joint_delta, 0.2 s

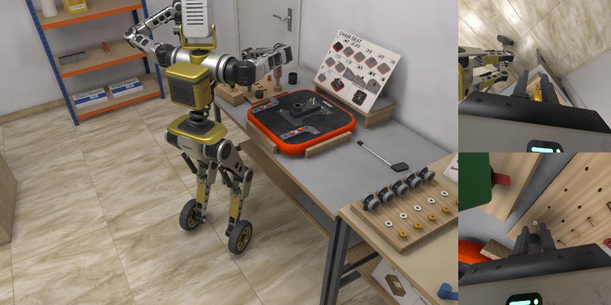R joints 85 10 -106 82 -92 73 137, 447 1 72, 0 0 -100, 90 43 0, 23. L joints 98 78 -67 121 108 -115 -32, 317 331 332, 0 0 -100, 98 18 0, 26. Torso joints 393. Base. Camera -1185 -997 1127, 63 46 -62, 54 -84 -7

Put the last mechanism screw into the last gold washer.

R481488492472493491489495 B500500500
